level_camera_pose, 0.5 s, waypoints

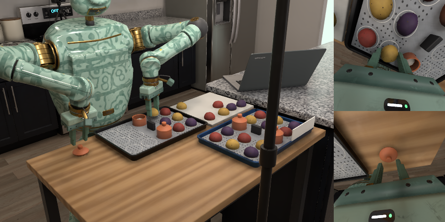R -328 539 1045, -19 96 20, -72 0 -70, 36. L -77 546 1300, 1 100 -1, -50 0 -87, 45. Base. Camera 596, -1 39 92, 100 3 0
R418635511481596520428500430036 L481637575501600499450500413045 B500500500

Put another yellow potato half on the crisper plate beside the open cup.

R418640511482596519428501430036 L481641575501600500450500414042
